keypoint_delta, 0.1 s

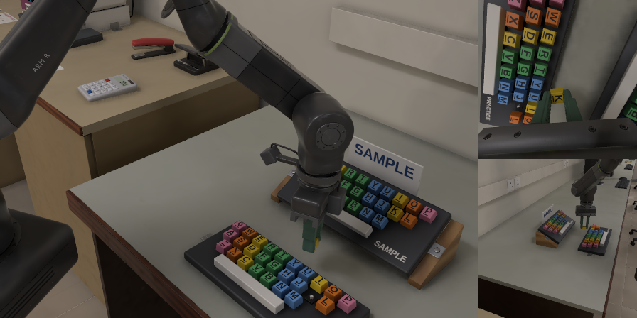R 127 586 679, 0 100 0, 45 -1 90, 20. Base. Camera 654, 0 53 85, 100 0 0

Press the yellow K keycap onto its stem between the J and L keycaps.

R495499448505500519494501478 B500500500
